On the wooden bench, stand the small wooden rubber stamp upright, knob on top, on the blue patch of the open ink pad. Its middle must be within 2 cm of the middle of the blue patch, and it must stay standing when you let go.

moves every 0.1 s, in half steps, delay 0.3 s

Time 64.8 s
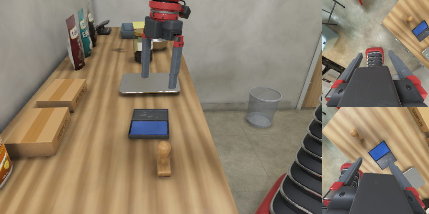C530 R497557379489599488427500569080e552471392 L566507327500600500427500569080e615443331

R525530396489500509500
R522540418490500508500
R520542446491500506500
R513540470494500506500
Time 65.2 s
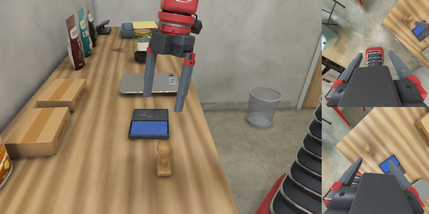C530 R500560358483597483427500569080e556472382 L566507327500600500427500569080e615443331

R511530491
R506516499498500503500
hold
hold
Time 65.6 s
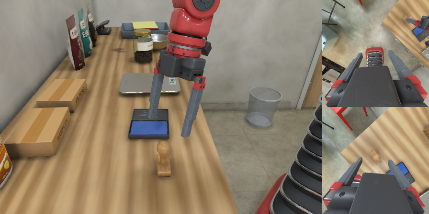C530 R502568350481596480427500569080e557476379 L566507327500600500427500569080e615443331

hold
hold
hold
R503494502
hold
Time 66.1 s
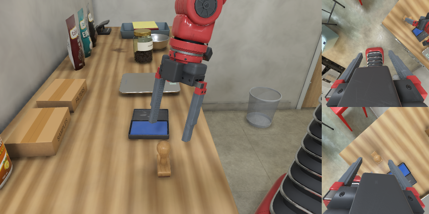C530 R502568350480596479427500569080e557476379 L566507327500600500427500569080e615443331

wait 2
R501498503
R493516503
R485540504
R482562502
R483574500
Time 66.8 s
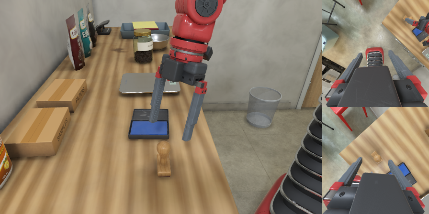C530 R502568350480596479427500569080e557476379 L566507327500600500427500569080e615443331

R489570498
R497564498
R499548497
R502534497
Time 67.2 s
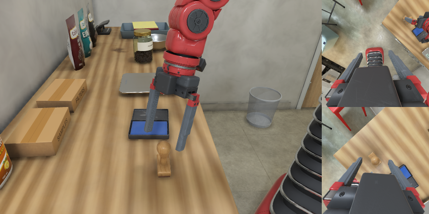C530 R499578351480596480428500569080e553488379 L566507327500600500427500569080e615443331

hold
R500506500
hold
R503496499499500502460
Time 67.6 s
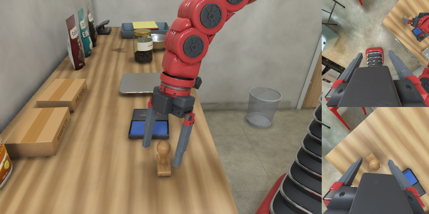C530 R498587350481596480427500569080e553496380 L566507327500600500427500569080e615443331

R503496499499500502460
R503496499500500500460
R502496501500500500460
R503498502500500500460
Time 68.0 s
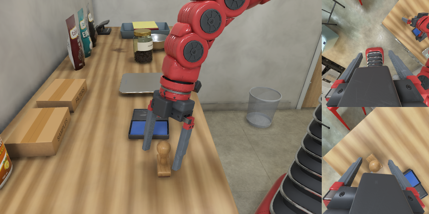C530 R498587350480596479427500569069e553496380 L566507327500600500427500569080e615443331

R503498502499500502467
hold
hold
hold
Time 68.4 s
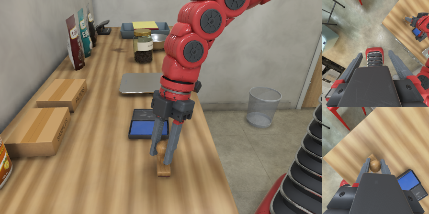C530 R498587350480596479428500569030e553497381 L566507327500600500427500569080e615443331

R502482504
R500466507500504500500
R498456511500516500500
R500458517501528498500
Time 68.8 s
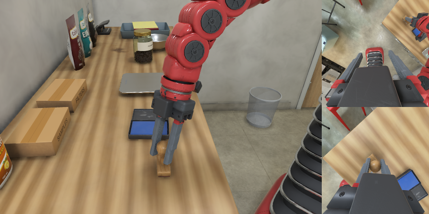C530 R498587350480596479427500569030e553496380 L566507327500600500427500569080e615443331

R497460522501538498500
R494462527502544501500
R492468533502546501500
R493472536502548501500
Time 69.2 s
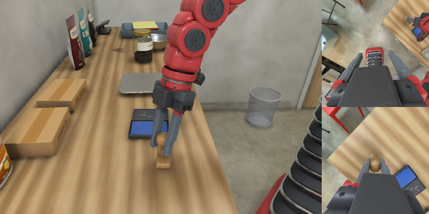C530 R498581352477596481436501577030e554488379 L566507327500600500427500569080e615443331

R490476539500548500500
R490478539500548500500
R490482544500546500500
R493486543502546501500
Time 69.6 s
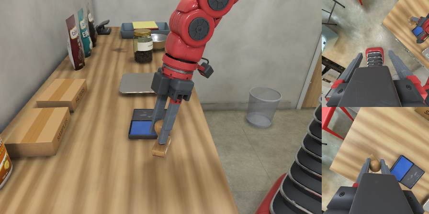C530 R496576357473596488459500591030e557486379 L566507327500600500427500569080e614443331

R493490546502546501500
R493490543502546501500
R490490544500546500500
R491492542500546500500
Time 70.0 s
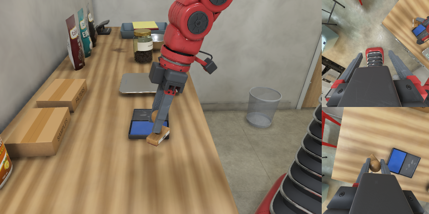C530 R494574364471596495485500599030e558487379 L566507327500600500427500569080e615443331

R491496545500548500500
R493498546500548500500
R493498546500548500500
R494498544500546500500
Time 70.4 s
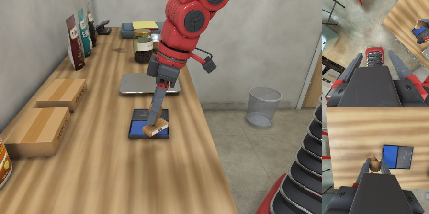C530 R492573371471596503511500599030e558489380 L566507327500600500427500569080e615443331

R494500544502546501500
R495502543500546500500
R494506544500546500500
R494508542500544500500
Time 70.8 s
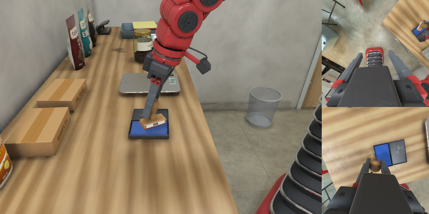C530 R491574378473596511537500593030e556492382 L566507327500600500427500569080e615443331

R495512535500540500500
R500514529500534500500
R501514520499528502500
R502510511499522502500
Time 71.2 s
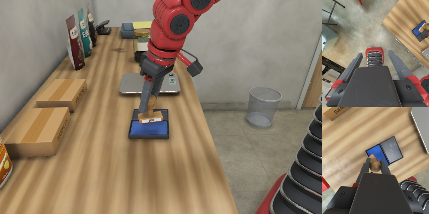C530 R489575385477596518560500580030e552495385 L566507327500600500427500569080e615443331

hold
hold
hold
hold
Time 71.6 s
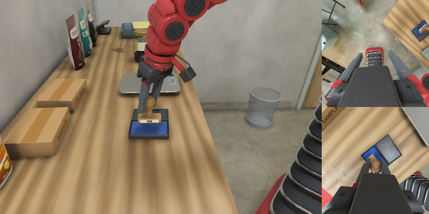C530 R489578387479596521570500571030e550496386 L566507327500600500427500569080e615443331

hold
hold
R506498502
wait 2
R504496501
hold
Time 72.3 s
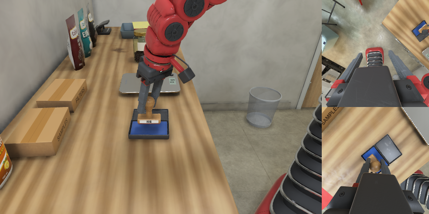C530 R489578387479596521571500571030e550496386 L566507327500600500427500569080e615443331

hold
R501506506
R499518509
R499526512
R500526510
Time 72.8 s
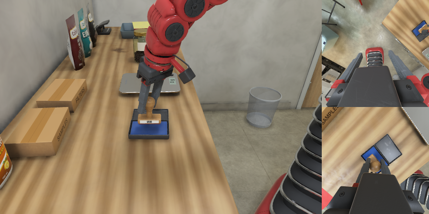C530 R489578387479596521571500571030e550497386 L566507327500600500427500569080e615443331

R504520505
R503512502
R503506502
R504500501500500500500
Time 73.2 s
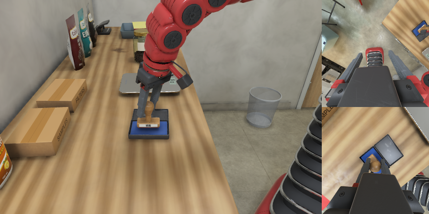C530 R488583389479596521571500571030e548499388 L566507327500600500427500569080e615443331

hold
hold
R504500501500500500540
R504500501500500500540
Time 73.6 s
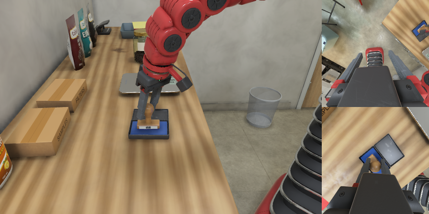C530 R488584389479596521571500571030e548500388 L566507327500600500427500569080e615443331

R504500501500500500540
R505500503500500500540
R505496503500500500532
hold
hold
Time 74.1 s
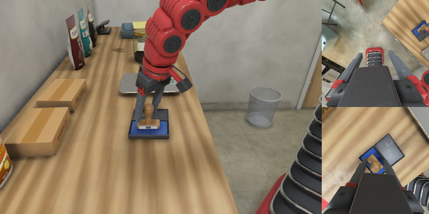C530 R488584389479596521571500571062e547500388 L565507327500600500427500569080e614443331

R504496501
R504494501
R507478497
R511458495
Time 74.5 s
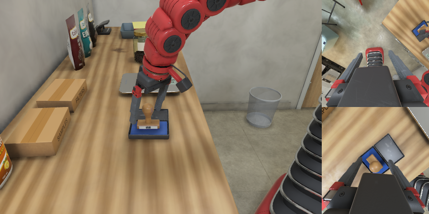C530 R488584389480596521571500571080e547500388 L566507327500600500427500569080e615443331

R514434493
R517418492
R517408490e520452477
R515406488e518452481
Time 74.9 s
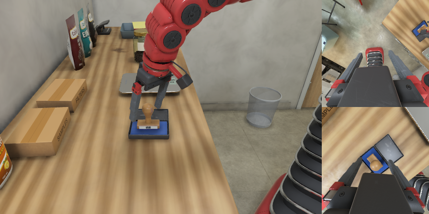C530 R489579388480596520571500571080e549497387 L565507327500600500427500568080e615443331

R514416490
R513430492
R511456498
hold
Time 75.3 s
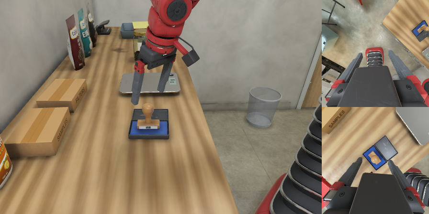C530 R491565386479596520570501571080e553490384 L566507327500600500427500569080e614443331

hold
hold
hold
hold
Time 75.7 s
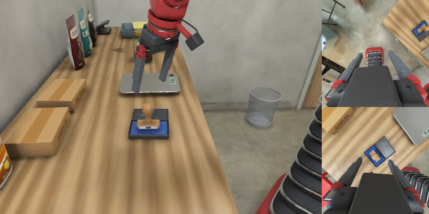C530 R492559385479596521571500571080e554488384 L566507327500600500427500569080e615443331

hold
R503498502
hold
hold
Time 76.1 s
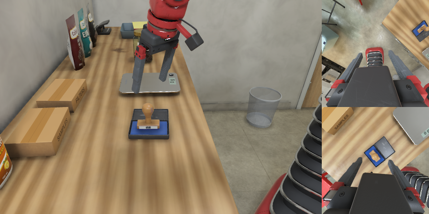C530 R492559385479596521571500571080e554488384 L566507327500600500427500568080e615443331

hold
hold
hold
hold
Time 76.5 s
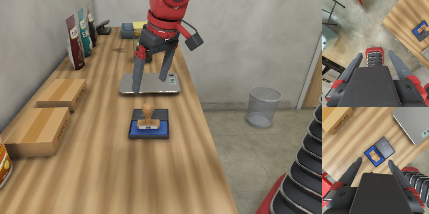C530 R492560386480596521571500571080e554488384 L566507327500600500427500569080e615443331

hold
hold
hold
R503496502
done
